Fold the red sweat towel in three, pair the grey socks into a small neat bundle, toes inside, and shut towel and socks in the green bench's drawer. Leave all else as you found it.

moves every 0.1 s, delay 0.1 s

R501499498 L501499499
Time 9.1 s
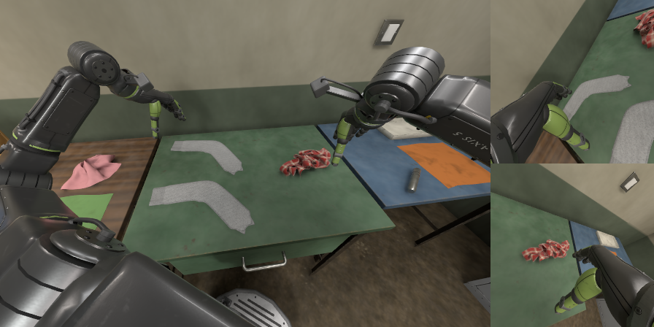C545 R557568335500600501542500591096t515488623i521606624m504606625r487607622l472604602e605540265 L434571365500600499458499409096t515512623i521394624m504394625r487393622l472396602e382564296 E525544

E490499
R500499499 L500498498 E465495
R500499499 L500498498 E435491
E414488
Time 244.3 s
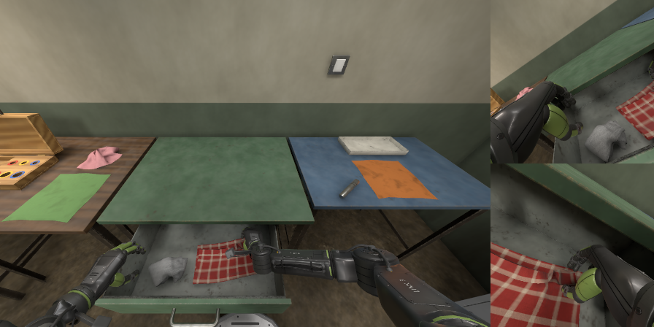C541 R495685330478597512499487599037t515521624i524573625m506573625r490540566l479539560e576613282 L414640293515590540501540409041t515481624i521426626m504425626r488425622l472423609e364546242 E500541

R494509503500500503500
R494506502500500502500
R492504500500500502500
R491502500501500502500
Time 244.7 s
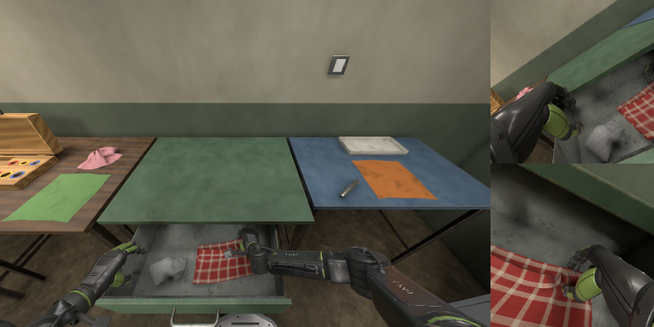C541 R491689331473595513500487599037t515521624i524573625m506573625r490540566l479539560e572615281 L414641293515590540501540409041t515481624i521426626m504425626r488425622l472423609e364546242 E500541

R490500499501499502500
R490499498
R489498498500500502500
R488498498
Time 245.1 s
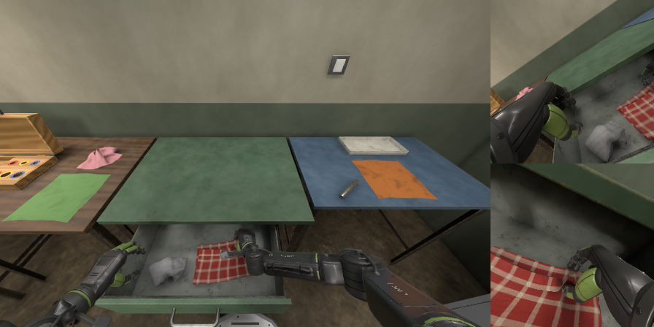C541 R487690331471595513499486599037t515521624i524573625m506573625r490540566l479539560e569616281 L414641293515590540501540409041t515481624i521426625m504425626r488425622l472423609e364546242 E500541

R488498498500500502500
R489498499e491500503
R492499499500500501500
R496499499500500501500
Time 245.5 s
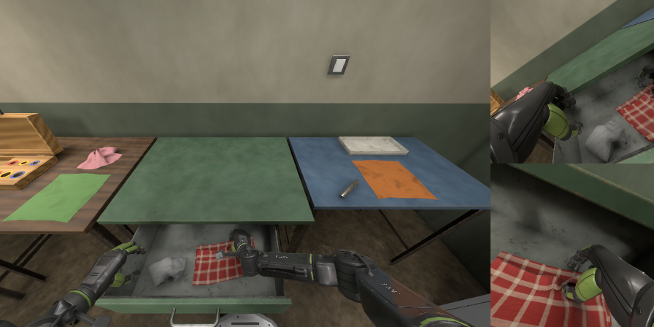C541 R481690330468594513500486599037t515521624i524573625m506573625r490540566l479539560e565617281 L414641293515590540501540409041t515481624i521426626m504425626r488425622l472423609e364546242 E500541

hold
hold
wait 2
R504497501499500500500
R509495503497499499500
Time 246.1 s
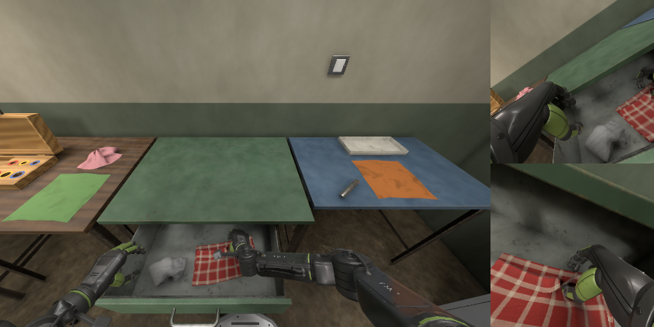C541 R480690330468594513500486599037t515521624i524573625m506573625r490540566l479539560e564617281 L414641293515590540501540409041t515481624i521426625m504425626r488425622l472423609e364546242 E500541

R515491504497499497500
R520488504497500496500
R523485504498501494500
R525486504499501493500e516487509
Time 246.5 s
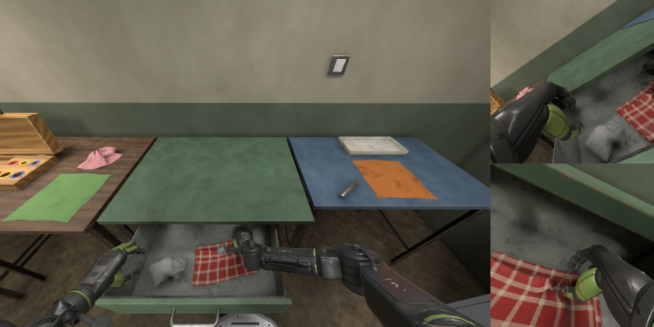C541 R486686332471595509499490600037t515521624i524573625m506573625r490540566l479539560e569614283 L414641293515590540501540409041t515481624i521426626m504425626r488425622l472423609e365546242 E500541

R527489503500501492500e515487508
R527493502500500491500
R523496501500500493500
R518498501500500495500
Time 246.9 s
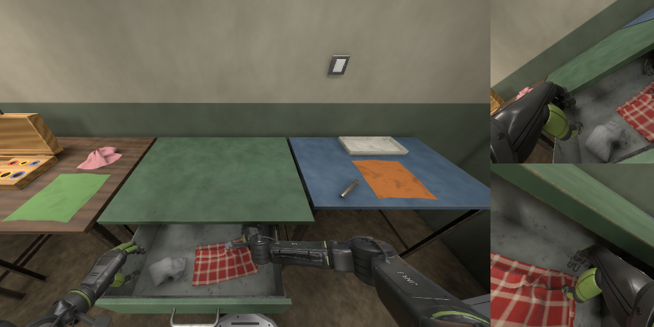C541 R497682333483598509499491600037t515521624i524573625m506573625r490540566l479539560e576609286 L414641293515590540501540409041t515481624i521426626m504425626r488425622l472423609e364546242 E500541

R510498501500500497500
R504498500
hold
hold
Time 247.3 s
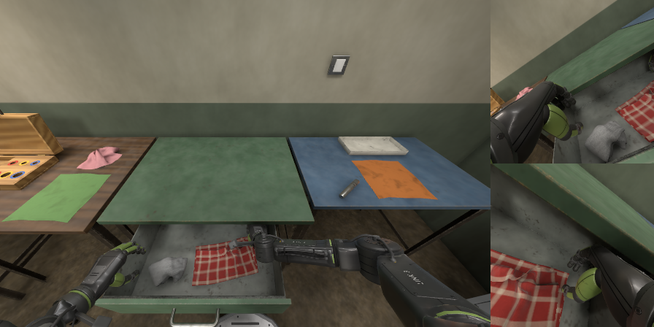C541 R502682334487599509498491600037t515521624i524573625m506573625r490540566l479539560e578608286 L414641293515590540501540409041t515481624i521426626m504425626r488425622l472423609e364546242 E500541

R498501497500497499500t500505500i500496500m500495500
R496503494499494498500i500492500
R494504492499491498500i500497500m500495500
R494505491499489498500t500504500i500496500m500495500
R493506491498488498500t500504500
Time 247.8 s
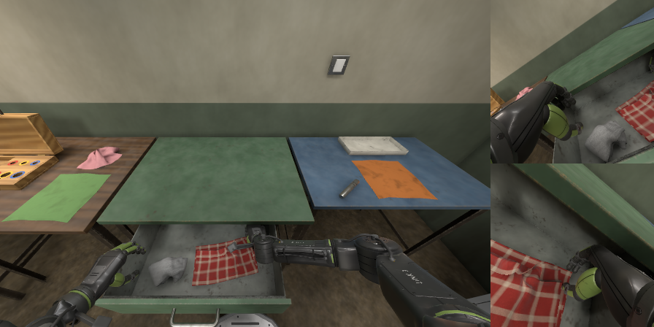C541 R500683332489599507490492599027t515525624i524567625m506568625r490540566l479539560e578608287 L414641293515590540501540409041t515481624i521426626m504425626r488425622l472423609e364546242 E500541

R494507492498489498500t500503499i499498500m500499499
R496509495t500502500i500499500m500499500e495499504
R499511497500497499500t500504499i500499500m500498499r500500499 Le499500496
R500509499t501509498i500496499m500495499r500500497l500500498
